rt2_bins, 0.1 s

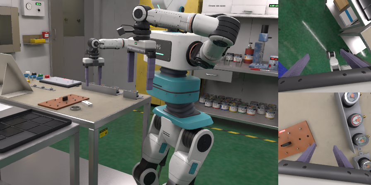R 258 -532 91, 1 1 -100, -100 0 -1, 72. L 382 219 271, 0 0 -100, 0 -100 0, 128. Base. Camera 952 1119 512, -52 -82 -25, -85 52 5

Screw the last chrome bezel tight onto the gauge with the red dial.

0 141 142 128 127 127 141 113 128 128 128 128 128 128 0 128 128 128
